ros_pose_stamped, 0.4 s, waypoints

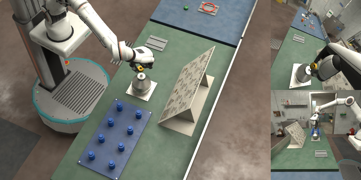R 693 -42 196, 1 2 -100, 32 95 2, 14, tips 21 42 176, 22 91 178, 10 64 89, -15 61 79, -31 59 72. Base. Camera 1323 -981 1671, -32 45 -83, 83 55 -2
pose: {position: {x: 0.6935, y: -0.0421, z: 0.1962}, orientation: {x: 0.164, y: 0.986, z: 0.008, w: 0.002}}
gripper: {position: 0.0145}
thumb: {thumb_x: 0.0210, thumb_y: 0.0417, thumb_z: 0.1761}
index: {index_x: 0.0219, index_y: 0.0914, index_z: 0.1778}
middle: {middle_x: 0.0096, middle_y: 0.0637, middle_z: 0.0893}
ring: {ring_x: -0.0146, ring_y: 0.0610, ring_z: 0.0794}
little: {little_x: -0.0313, little_y: 0.0594, little_z: 0.0721}
base: {forward: 0.0000, left: 0.0000, turn_left: 0.000}

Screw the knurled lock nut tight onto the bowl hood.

pose: {position: {x: 0.6930, y: -0.0435, z: 0.1954}, orientation: {x: 0.164, y: 0.986, z: 0.002, w: -0.003}}
gripper: {position: 0.0006}
thumb: {thumb_x: 0.0223, thumb_y: 0.0535, thumb_z: 0.1729}
index: {index_x: 0.0235, index_y: 0.0793, index_z: 0.1748}
middle: {middle_x: 0.0096, middle_y: 0.0637, middle_z: 0.0892}
ring: {ring_x: -0.0150, ring_y: 0.0615, ring_z: 0.0791}
little: {little_x: -0.0306, little_y: 0.0593, little_z: 0.0721}
